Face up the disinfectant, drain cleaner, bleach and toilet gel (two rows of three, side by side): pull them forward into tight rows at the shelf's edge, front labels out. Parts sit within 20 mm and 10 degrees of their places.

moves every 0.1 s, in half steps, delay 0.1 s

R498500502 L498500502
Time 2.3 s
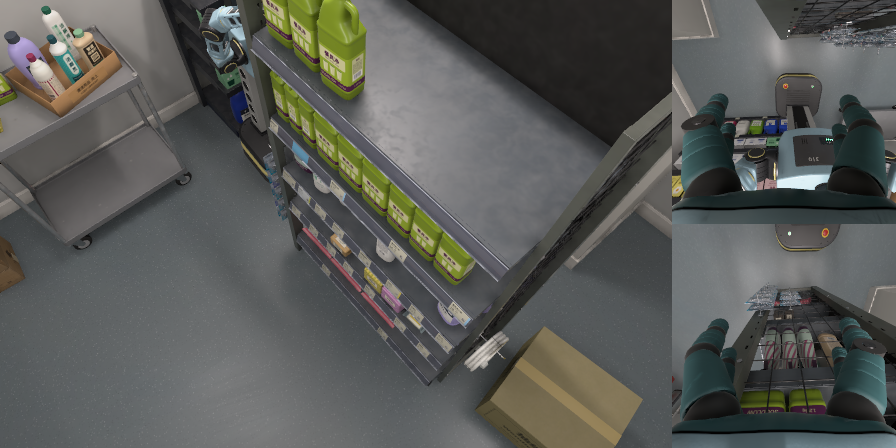C562 R438821588500600500581500559112t519434631i519566631m481566631r481434631e381805622 L495828638500600500419500441112t519566631i519434631m481434631r481566631e496806707

R493504507 L492504512
R486512519e471498496 L483512524e519506523
R474524534e443500491 L467524546e537514541
R463534550e421504484 L451534567e554524554
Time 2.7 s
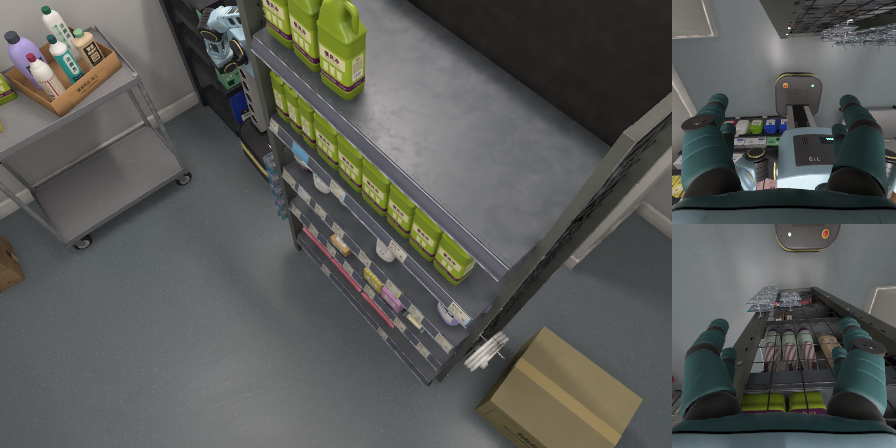C562 R437823590500600500581500559112t519434631i519566631m481566631r481434631e379804622 L494829640500600500419500441112t519566631i519434631m481434631r481566631e497806709

R454544563e405512477 L436544587e566536562
R448552574e401524465 L427552601e570544561
R443558579e403536457 L421558610e569550555
R439560582e412546449 L420560615e565554546
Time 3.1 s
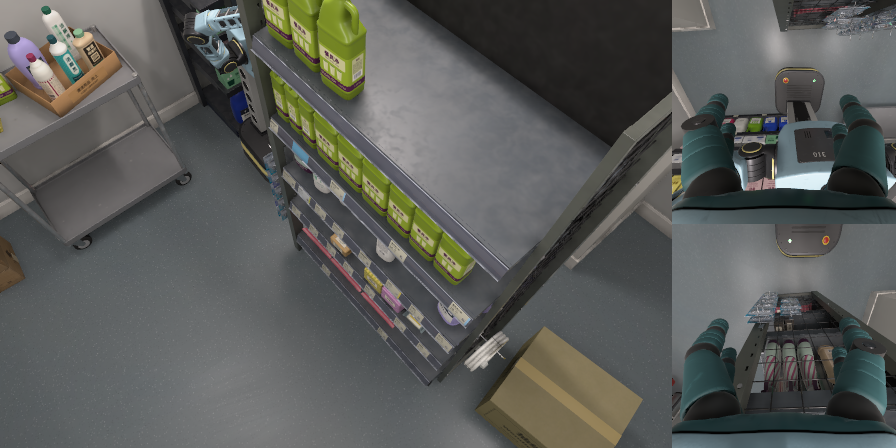C562 R430830599500600499581500559112t519434631i519566631m481566631r481434631e365806619 L484836653501600499419500441112t519566631i519434631m481434631r481566631e506811718

R442548577e429546453 L424550608e554548532
R451530567e450538463 L436532595e539536519
R461514551e470528474 L450514574e522522510
R473504536e484520481 L466504552e513512503
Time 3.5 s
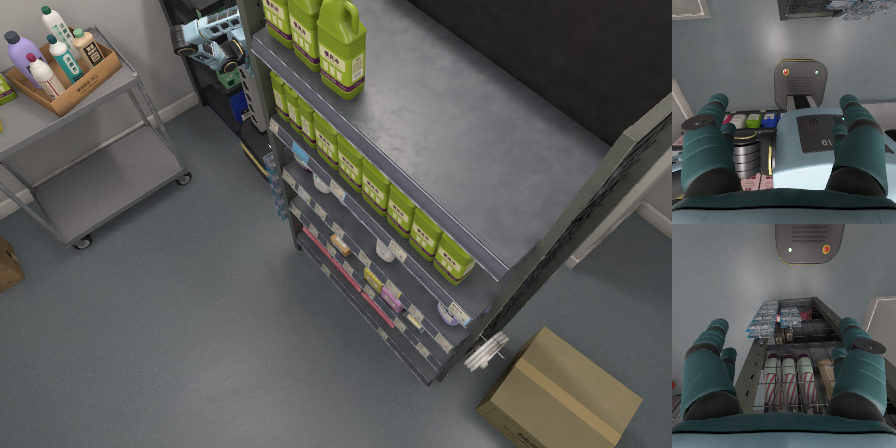C562 R422837611500600499581500559112t519434631i519566631m481566631r481434631e352812612 L472844669501600499419500441112t519566631i519434631m481434631r481566631e515818725

R482500522e493512487 L478500531
R490500512
hold
L497500505
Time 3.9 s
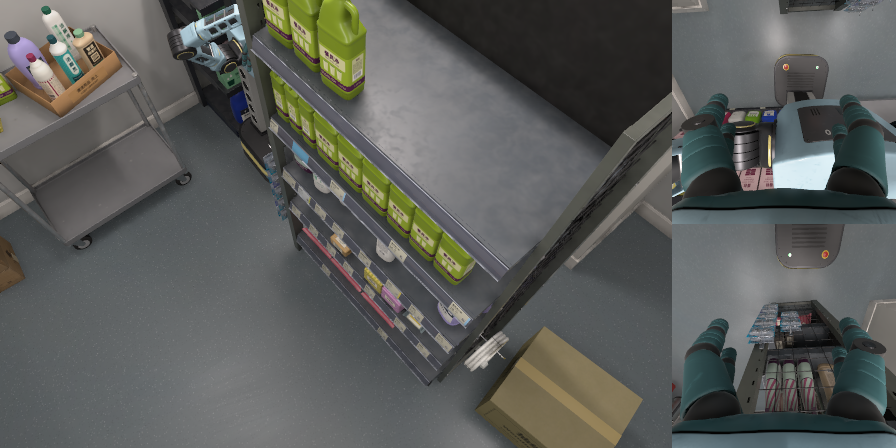C562 R419838614500600499581500559112t519434631i519566631m481566631r481434631e350815610 L469844674500600499419500441112t519566631i519434631m481434631r481566631e516820726

hold
hold
hold
hold
R498498502
L498498502
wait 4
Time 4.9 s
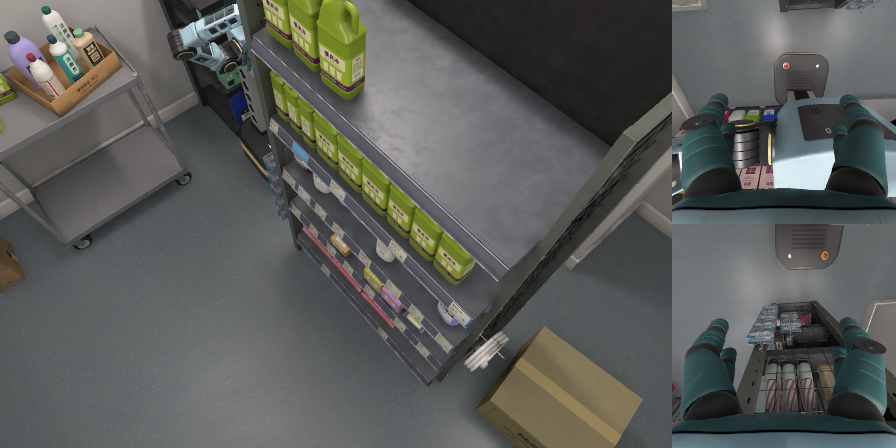C562 R419838615500600500581500559112t519434631i519566631m481566631r481434631e350815610 L468844675500600500419500441112t519566631i519434631m481434631r481566631e516820726

L498500502 B501496500
B503489500
B506481500
B508473500
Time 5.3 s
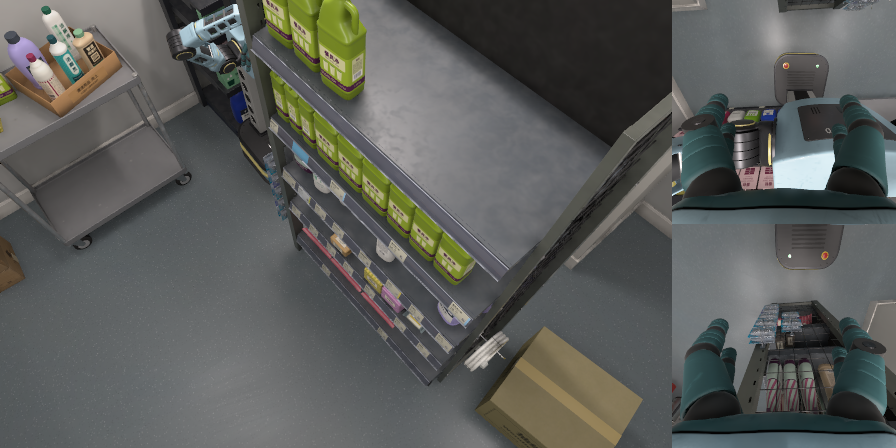C562 R418837613500600499581501559112t519434631i519566631m481566631r481434631e348815608 L467844673500600500419499441112t519566631i519434631m481434631r481566631e515820724

B510466500
B512459500
B514454500
B515448500
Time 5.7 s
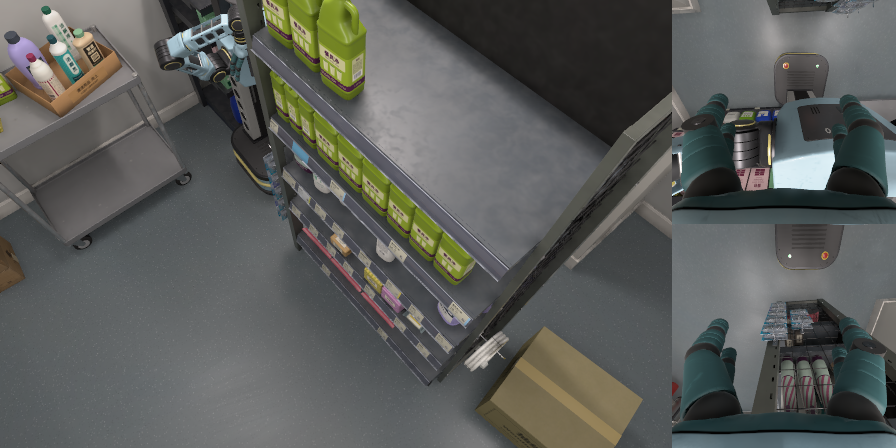C562 R407838600500600500581500559112t519434631i519566631m481566631r481434631e340815597 L457844660500600500419500441112t519566631i519434631m481434631r481566631e506820713

B516443500
B518439500
B519436500
B520433500
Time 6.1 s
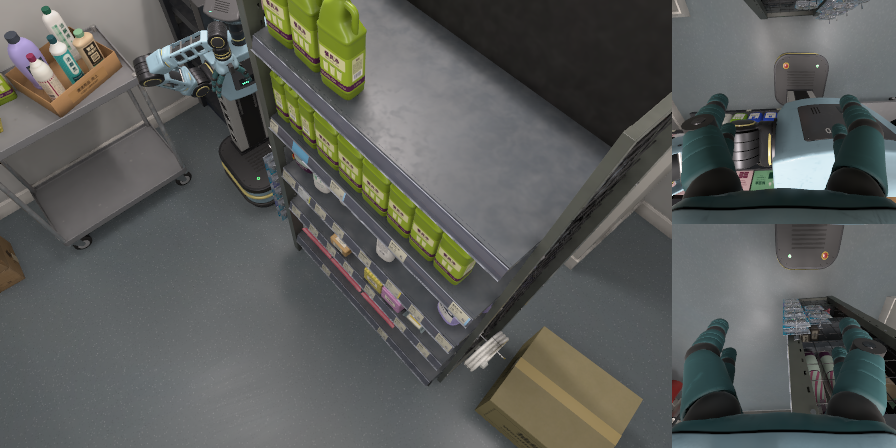C562 R391838579500600500581500559112t519434631i519566631m481566631r481434631e324815577 L441844639500600500419500441112t519566631i519434631m481434631r481566631e491820693

B520431500
B520430500
B520430501
B520431501
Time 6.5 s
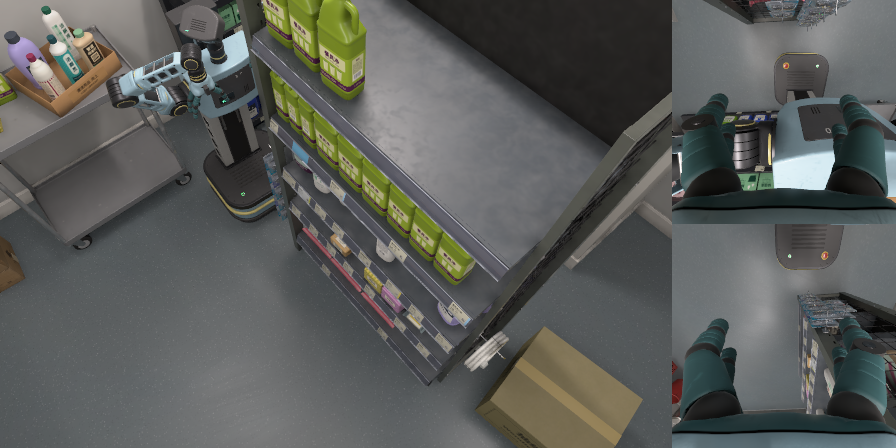C562 R372838554500600500581500559112t519434631i519566631m481566631r481434631e306815553 L422844615500600500419500441112t519566631i519434631m481434631r481566631e472820669

B520433500
B519436500
B518439500
B517443500
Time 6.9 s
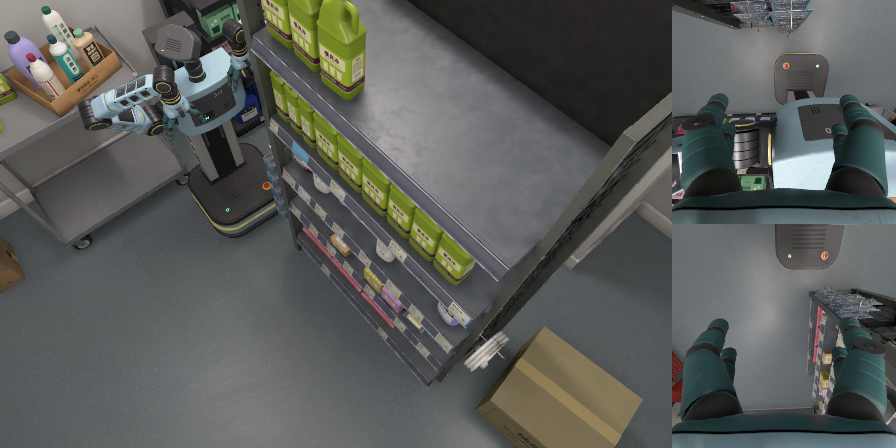C562 R354838531500600500581500559112t519434631i519566631m481566631r481434631e287815529 L404844591500600500419500441112t519566631i519434631m481434631r481566631e454820645

B516448500
B514454500
B512460500
B509466500
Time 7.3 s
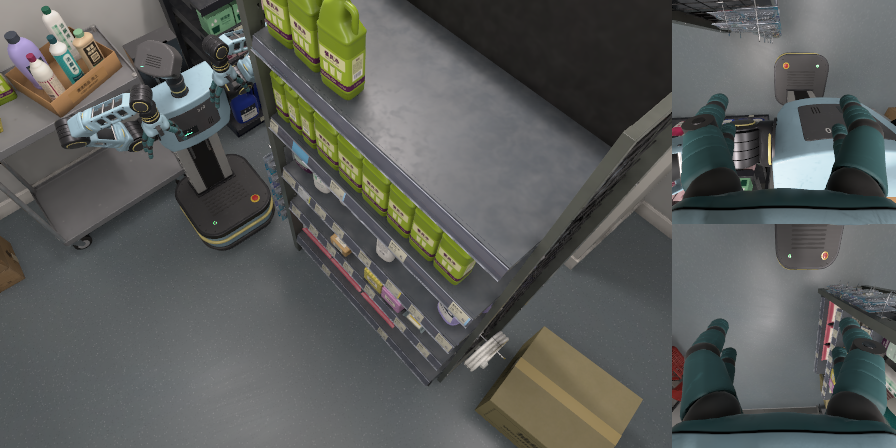C562 R340838513500600500581500559112t519434631i519566631m481566631r481434631e273815510 L390844573500600500419500441112t519566631i519434631m481434631r481566631e439820626

B507473500
R501498506 B506480500
B504488500
B502495501
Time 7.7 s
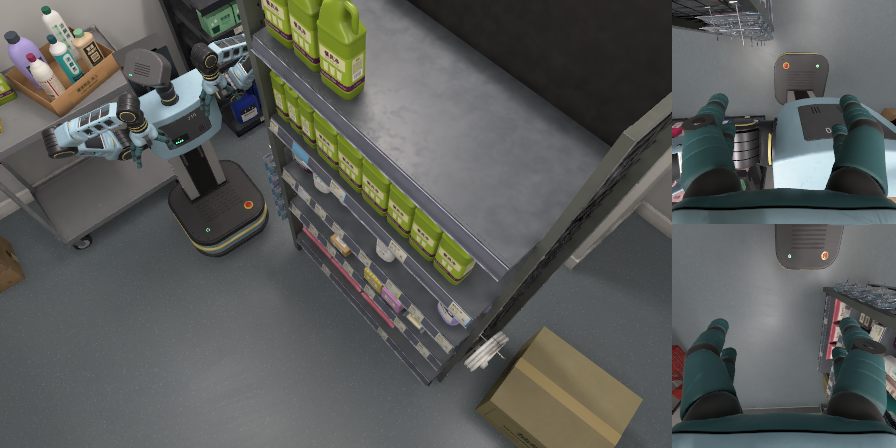C562 R333838504500600500581500559112t519434631i519566631m481566631r481434631e265815500 L383844564500600500419500441112t519566631i519434631m481434631r481566631e431820616

B502495504
B504489511
B508481519
B512474527
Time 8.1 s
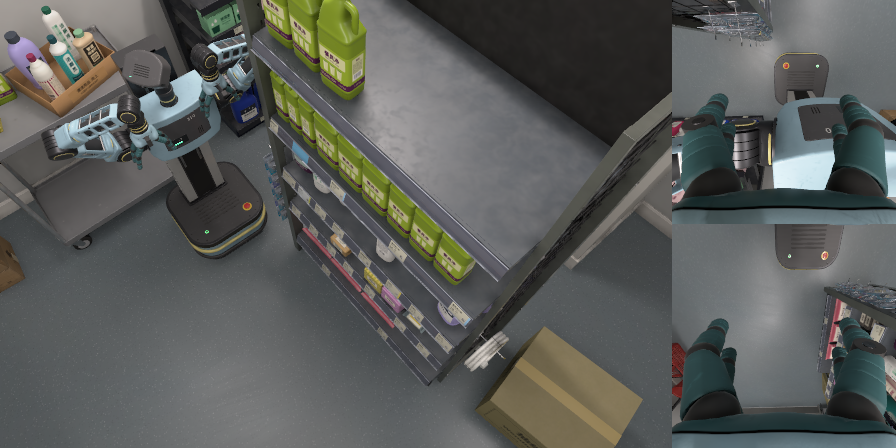C562 R334837502500600499579501561112t519434631i519566631m481566631r481434631e265815496 L382844564500600499420499439112t519566631i519434631m481434631r481566631e429820615

B516466534
B519460541
B522454547
B524450552
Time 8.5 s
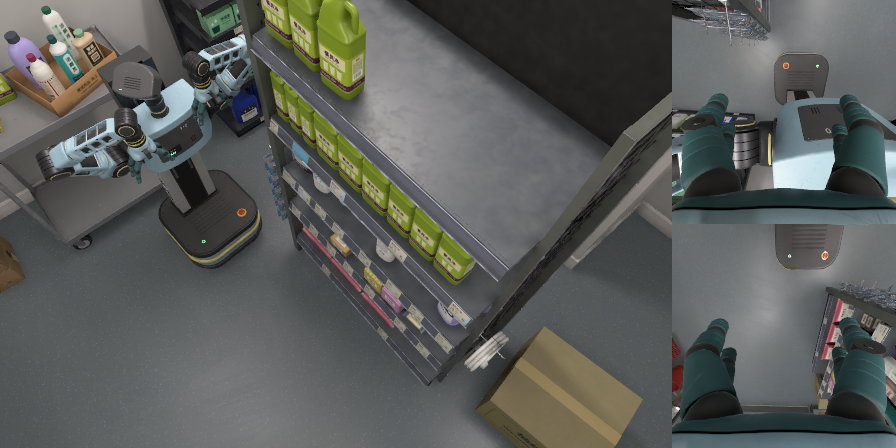C562 R335838488500600500572500569112t519434631i519566631m481566631r481434631e267815478 L376844554500600500427500431112t519566631i519434631m481434631r481566631e419820612

B527445557
B529441560
B530438563
B531437565
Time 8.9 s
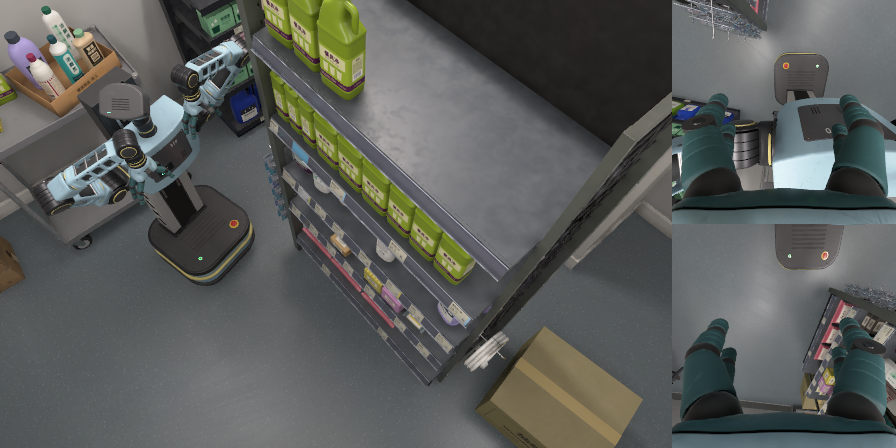C562 R340838467500600500560500580112t519434631i519566631m481566631r481434631e274815446 L369844540500600500440500420112t519566631i519434631m481434631r481566631e402820604

B532436567
B532436567
B532437566
B531438564
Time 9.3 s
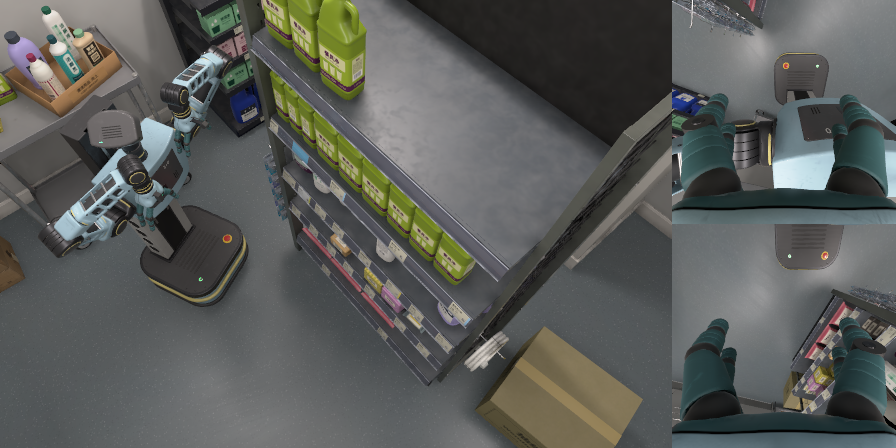C562 R350838445500600500543500591112t519434631i519566631m481566631r481434631e289815412 L364844521500600500457500410112t519566631i519434631m481434631r481566631e383820591

B529440561
B527444557
B525448553
B523453548
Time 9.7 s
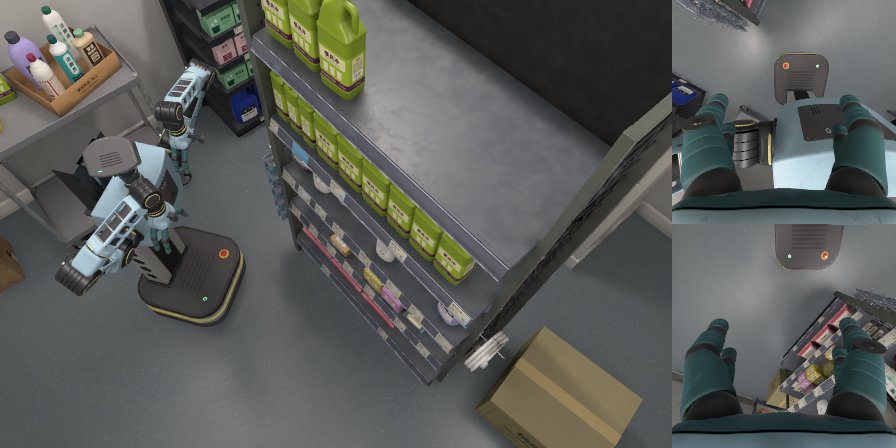C562 R362838426500600500526500597112t519434631i519566631m481566631r481434631e309815382 L363844504500600500474500403112t519566631i519434631m481434631r481566631e369820576

B520459543
B516465536
B512472529
B509479521
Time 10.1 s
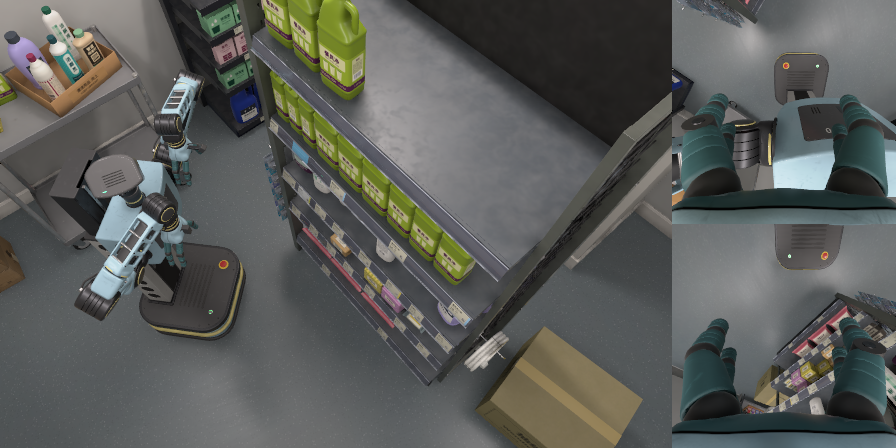C562 R373838415500600500514500599112t519434631i519566631m481566631r481434631e327815364 L364844493500600500486500401112t519566631i519434631m481434631r481566631e361820564

B506487513
B503494506
B502495505
B504491509
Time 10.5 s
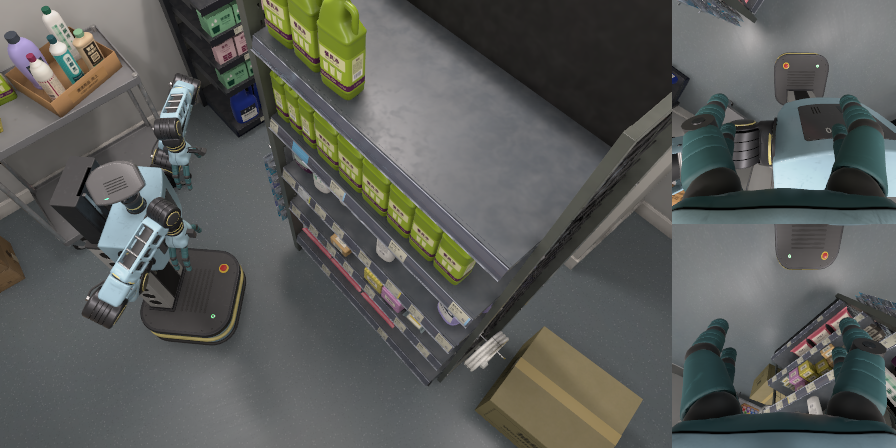C562 R376838412500600500510500599112t519434631i519566631m481566631r481434631e333815358 L364844489500600500490500401112t519566631i519434631m481434631r481566631e358820559

B508483517
B513475525
B516468532
B519462538
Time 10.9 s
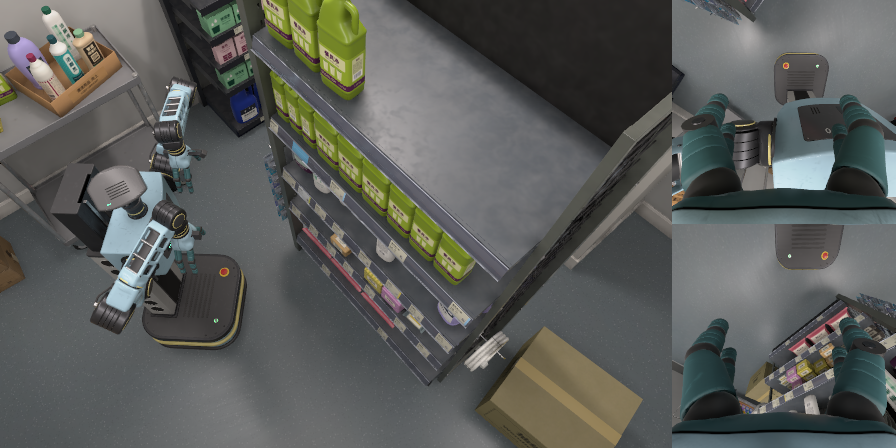C562 R382837408500600500505500600112t519434631i519566631m481566631r481434631e341815353 L366844485500600500495500400112t519566631i519434631m481434631r481566631e356820555

B523457544
B526452550
B528447554
B530443558
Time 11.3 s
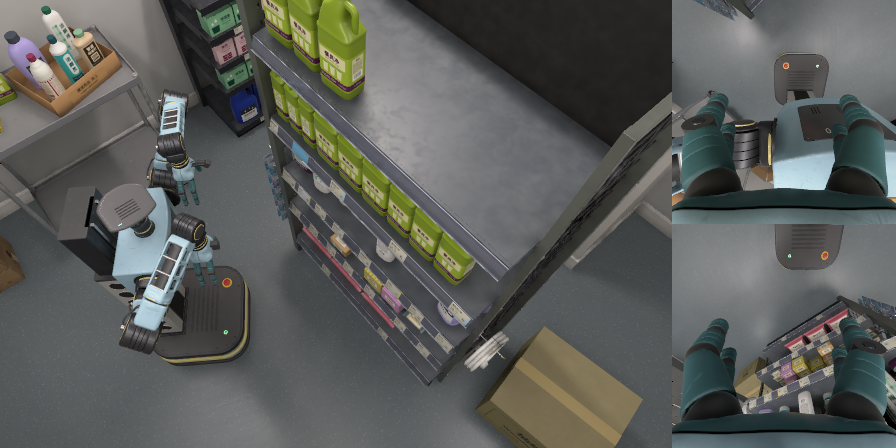C562 R397838399500600500491500600112t519434631i519566631m481566631r481434631e362815339 L370844472500600500509500400112t519566631i519434631m481434631r481566631e352820541

B532440561
B533438563
B534437564
B535437565
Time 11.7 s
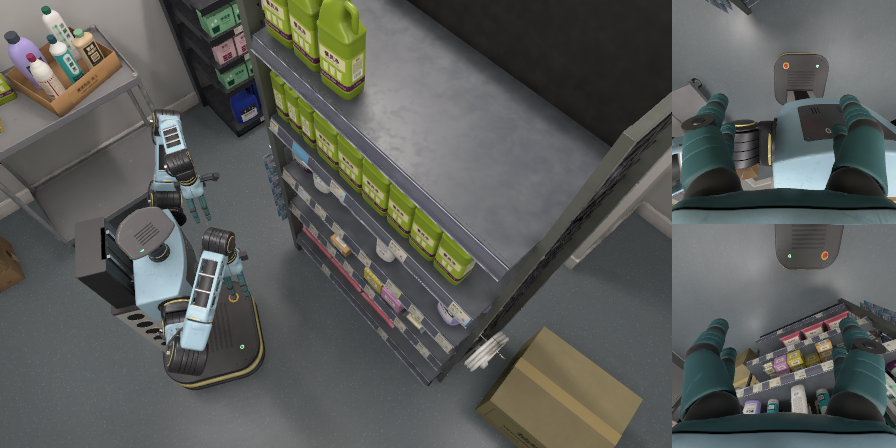C562 R419838389500600500473500596112t519434631i519566631m481566631r481434631e395815324 L379844456500600500527500404112t519566631i519434631m481434631r481566631e348820521

B534438565
B533439563
B532441560
B530445557
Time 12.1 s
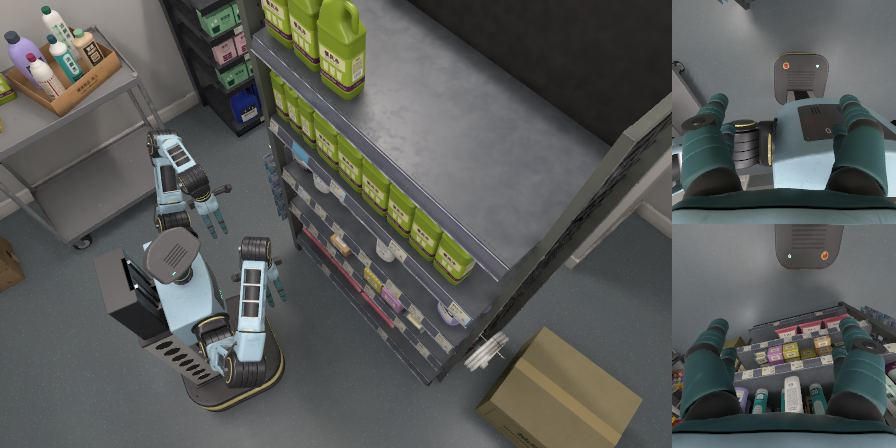C562 R443838383500600500455500589112t519434631i519566631m481566631r481434631e432815315 L392844442500600500545500411112t519566631i519434631m481434631r481566631e349820500

B527449553
B525453548
B522458542
B518465536
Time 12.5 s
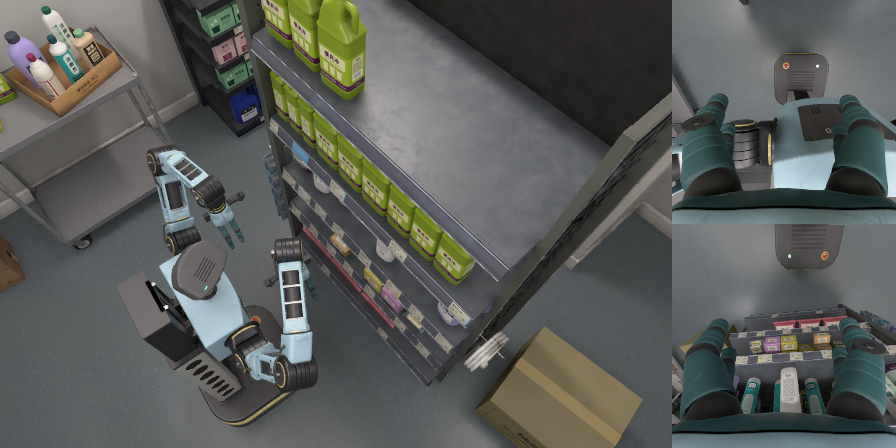C562 R463838382500600500442500581112t519434631i519566631m481566631r481434631e464815313 L404844432500600500558500419112t519566631i519434631m481434631r481566631e352820482

B514471529
B511478522
B507485515
B503493507
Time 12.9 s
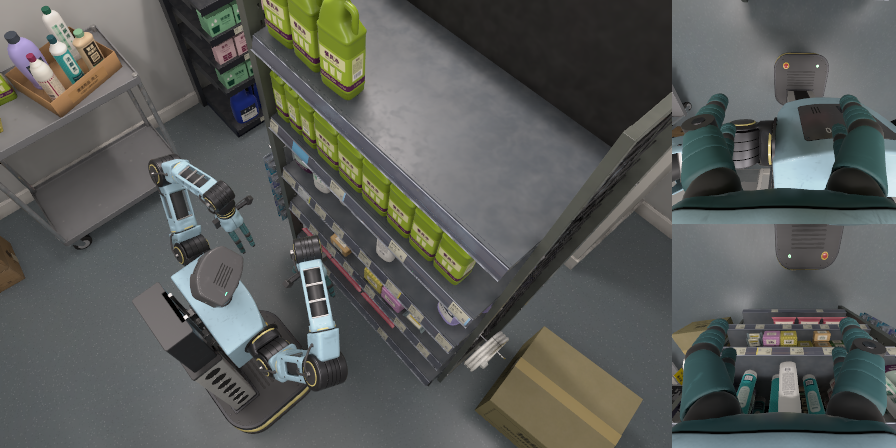C562 R474838383500600500435500576112t519434631i519566631m481566631r481434631e482815315 L410844428500600500564500424112t519566631i519434631m481434631r481566631e355820473

hold
hold
hold
hold
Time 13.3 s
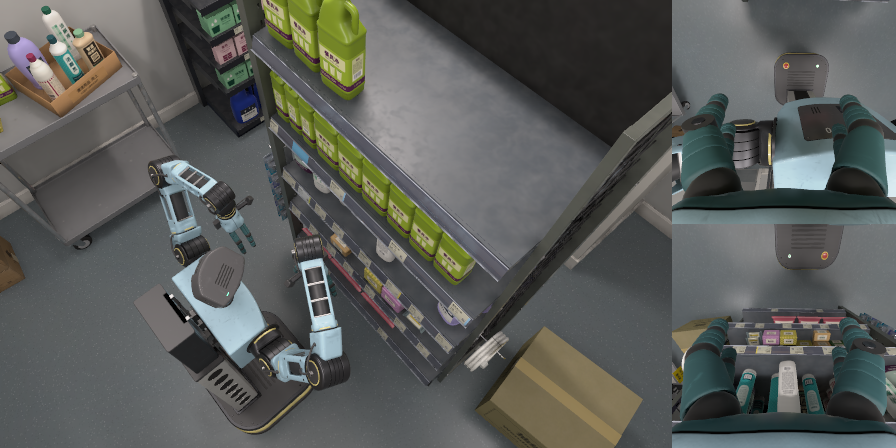C562 R474838383500600500435500576112t519434631i519566631m481566631r481434631e485815315 L410844428500600500565500424112t519566631i519434631m481434631r481566631e356820471

hold
hold
hold
R498498498 L498498498
R498494498e500494500 L498494498e500494500
